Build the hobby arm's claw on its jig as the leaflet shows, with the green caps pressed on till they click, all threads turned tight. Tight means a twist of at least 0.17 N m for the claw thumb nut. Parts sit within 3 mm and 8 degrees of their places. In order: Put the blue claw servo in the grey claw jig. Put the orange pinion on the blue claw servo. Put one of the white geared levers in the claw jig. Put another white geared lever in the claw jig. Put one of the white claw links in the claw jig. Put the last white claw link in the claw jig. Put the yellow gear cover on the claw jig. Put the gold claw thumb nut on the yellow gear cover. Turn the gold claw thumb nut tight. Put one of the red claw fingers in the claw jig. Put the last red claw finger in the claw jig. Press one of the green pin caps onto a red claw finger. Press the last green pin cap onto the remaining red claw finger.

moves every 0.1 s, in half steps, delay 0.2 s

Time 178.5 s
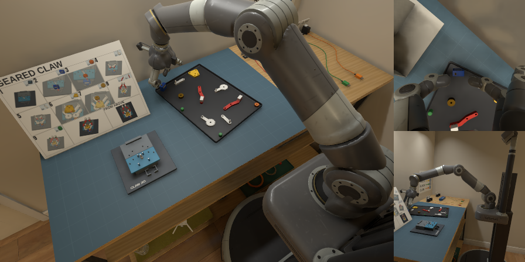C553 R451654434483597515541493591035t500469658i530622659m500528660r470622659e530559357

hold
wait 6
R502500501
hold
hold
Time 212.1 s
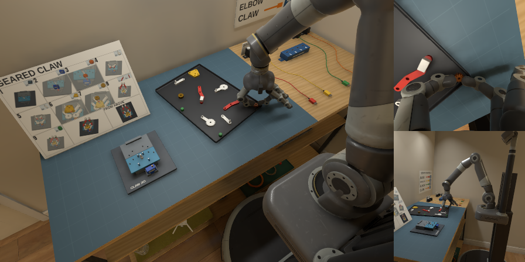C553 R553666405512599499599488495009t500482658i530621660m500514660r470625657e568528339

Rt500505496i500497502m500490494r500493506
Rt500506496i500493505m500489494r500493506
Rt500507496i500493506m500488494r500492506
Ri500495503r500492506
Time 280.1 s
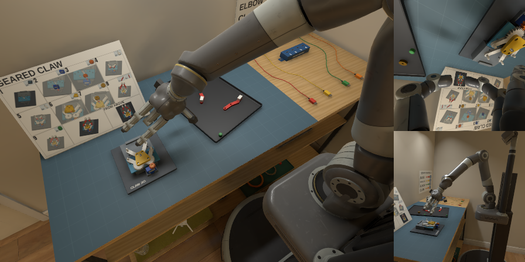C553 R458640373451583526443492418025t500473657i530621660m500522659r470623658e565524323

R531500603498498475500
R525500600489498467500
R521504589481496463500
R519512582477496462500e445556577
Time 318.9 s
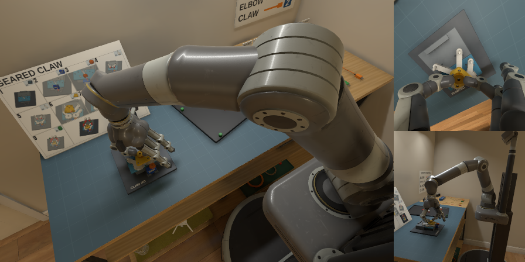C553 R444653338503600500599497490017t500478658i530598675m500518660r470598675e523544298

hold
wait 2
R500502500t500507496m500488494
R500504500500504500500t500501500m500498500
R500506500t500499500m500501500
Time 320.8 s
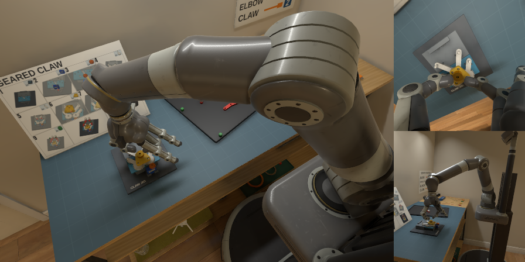C553 R446648340499600501600501493020t500476658i530623658m500520659r470621660e527540298

R575496554530454533500t500504498i500495504m500492497r500500499
R577502555535452530500t500501500i500501499m500501501r500503497
R584502561541448522500
R592500571546446511500r500507494
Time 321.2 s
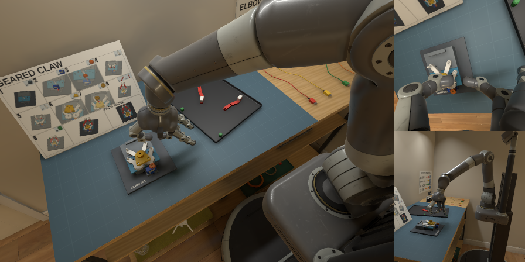C553 R459645350471595512593524527015t500478657i530623658m500517659r470620661e552526302

R595500576546444495500i500502499
R598502579545444478500r500505496
R600502583544444470500r500503497
R599502584540444466500
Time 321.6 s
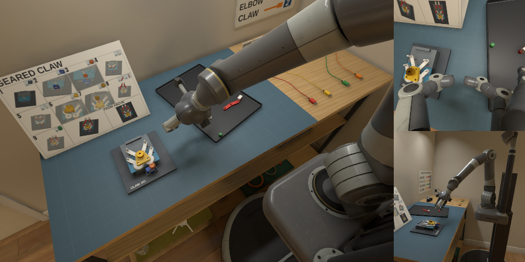C553 R479645366455585526569515570017t500478658i530625656m500519660r470622660e573521308

R585502576530452465500
R564502560516460466500
R555502552509466465500
R554500551504468467500
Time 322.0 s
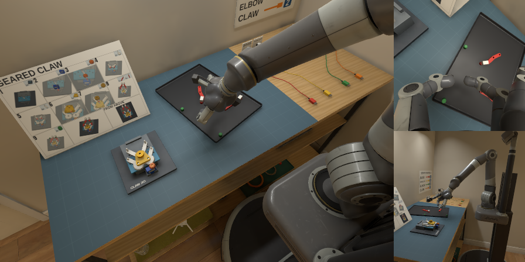C553 R500645383462586534533479592018t500478658i530625657m500519660r470624657e581520310

R553500548500468469500
R549500544495468469500
R546502545492468469500
R548508546489466472500e453512536
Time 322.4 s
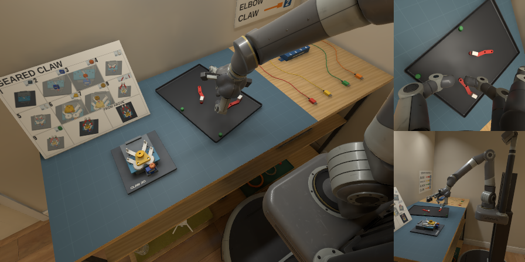C553 R512645394475593529501470596018t500478658i530625657m500519660r470625657e576521312

R550520546484464476500
R549532544481466476500
R532546533484476481500
R518554518489486491500
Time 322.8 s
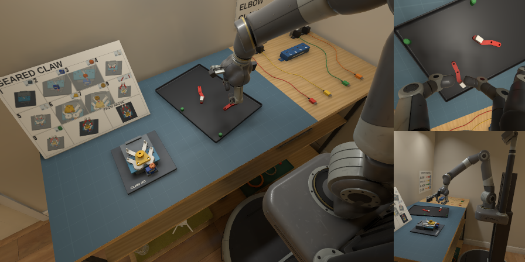C553 R524647404490598516470482594018t500478658i530625657m500519660r470625657e566523319

R508542506495494496500
R503524503
hold
hold
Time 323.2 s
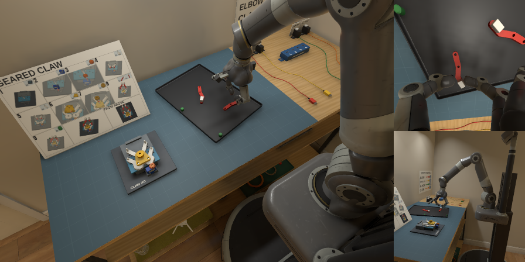C553 R529658409497600506457494590018t500478658i530625657m500519660r470625657e555529330

hold
hold
hold
hold
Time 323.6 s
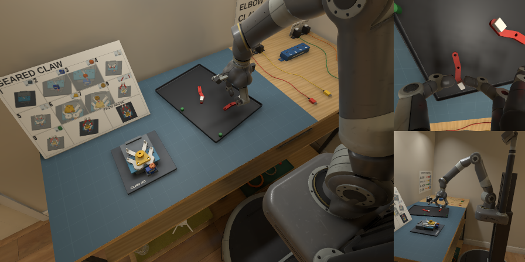C553 R529659409497600506457493590018t500478658i530625657m500519660r470625657e555529330

hold
R500508500
R498516499
R498528499
R500536500t500504500m500496500
R502530501t500505500m500495500
R500518500t500505500m500495500
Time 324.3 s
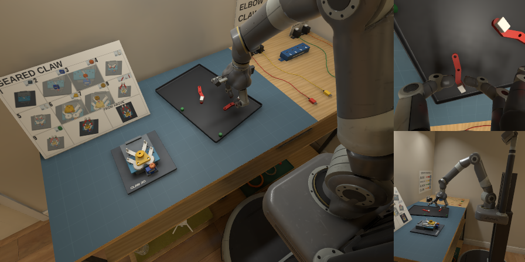C553 R529662408498600506457493590018t500478658i530625657m500519660r470625657e553530332

R498508499t500504500m500495500
Rt500503500m500495500
Rt500499500m500499500
Rt500501498i500499501m500496497r500498502
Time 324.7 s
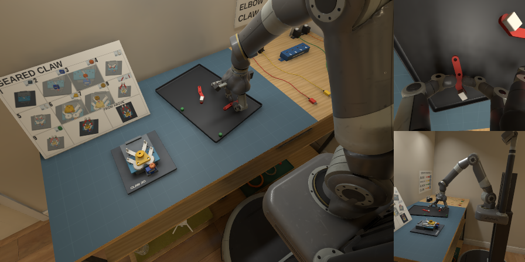C553 R529667408498600506457493590008t500483658i530625657m500514660r470625657e551532334

Ri500496503m500495497r500494505
Rt500503498i500495504m500494497r500493506
Ri500495504m500495498r500493506
Rt500504499i500493506r500493506
Ri500492506m500494497r500493505
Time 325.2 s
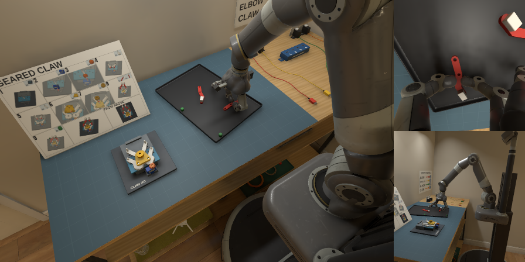C553 R529667408497600506457493590007t500482657i530621660m500513660r470620661e551532334

Rt500505498m500493497r500496503
hold
Rt500506497i500495503m500491496r500496503
R500500500i500493505r500495503
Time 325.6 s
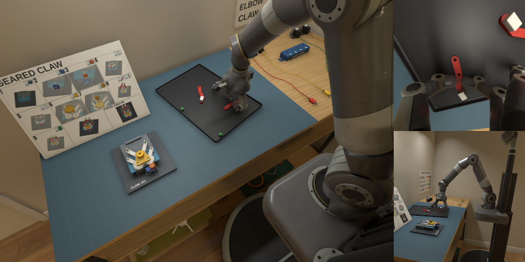C553 R529667408497600506457493590007t500483658i530613667m500513660r470612667e551532334

R500490500t500507497i500492505m500490495r500495503
R500476500t500507496i500492504m500489494r500496502
R495452496503498503500t500508496i500495503m500488494r500494503
R483432489509494505500i500495503r500493504
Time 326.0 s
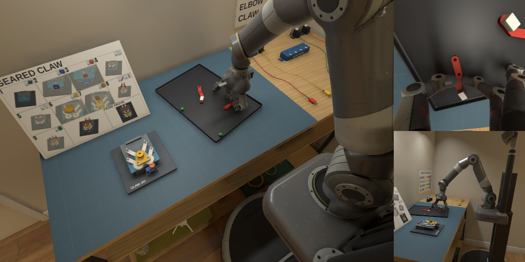C553 R529665408497600506457493590006t500483658i530605671m500513660r470608670e552531333

R461422472519486511500i500494503r500493504
R437424454530478518500i500496502r500493503
R413438439536470523500
R397456430538466527500i500498501m500488493r500496502
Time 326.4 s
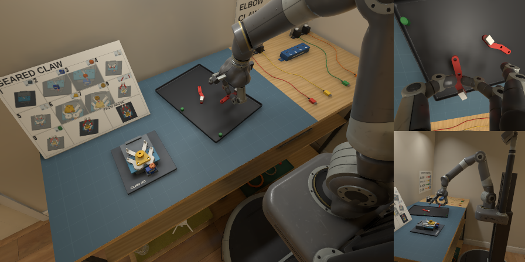C553 R522650404490598517451480585006t500483658i530598675m500513661r470600674e562525323

R389478426532464524500
R386494424523462519500
R384502427515462513500
R385502428509462505500
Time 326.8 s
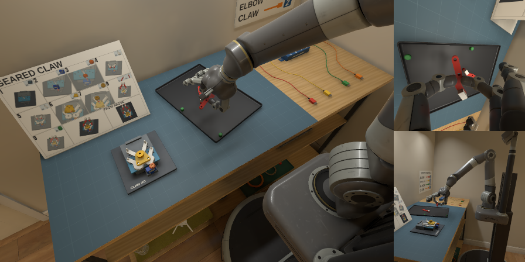C553 R498642389465587535438451561006t500483658i530596676m500513661r470596676e578520311

R384502427506462500500
R382500428504462495500
R381500427498464487500
R382500428493464478500e411524503
